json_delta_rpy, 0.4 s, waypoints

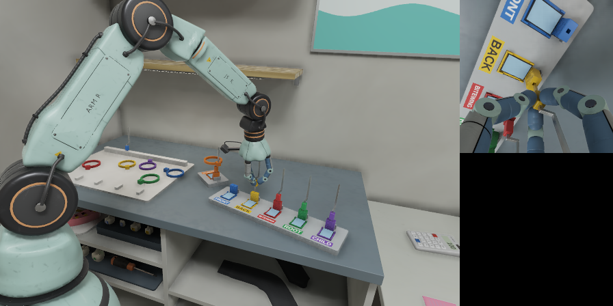R 438 -305 91, 15 -5 -99, 95 -28 16, 8, tips 0 -8 147, 12 6 145, -12 6 145. Base. Camera -365 -470 487, 89 28 -35, 31 -95 4

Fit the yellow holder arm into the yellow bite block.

{"arm": {"position": {"x": 0.5, "y": -0.1, "z": -6.8}, "grip": 0.00, "thumb": {"thumb_x": 0.0, "thumb_y": 5.4, "thumb_z": -2.8}, "index": {"index_x": -9.5, "index_y": -3.4, "index_z": -4.8}, "middle": {"middle_x": 9.6, "middle_y": -3.4, "middle_z": -4.8}}}
